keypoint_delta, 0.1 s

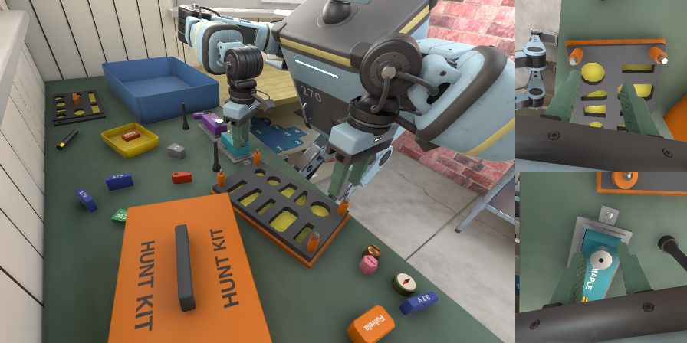R -22 360 593, 0 100 0, -45 0 -90, 36. L 183 282 337, 1 100 0, -83 1 -56, 45. Base. Camera 419, 4 62 78, 100 -7 0

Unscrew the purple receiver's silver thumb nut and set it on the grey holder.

R500493500 L500500500 B500500500
